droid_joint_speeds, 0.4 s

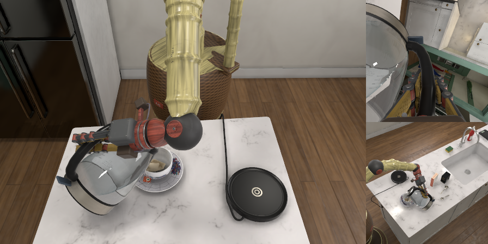R joints -43 34 22 72 -66 86 16, 669 258 243, 48 -79 -37, 52 -8 85, 17. Torso joints 281. Camera 833 767 788, -51 -49 -71, -70 72 0

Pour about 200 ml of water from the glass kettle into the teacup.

[-0.02, -0.02, 0.03, 0.03, -0.07, 0.02, 0.12, 1.00, 0.000]
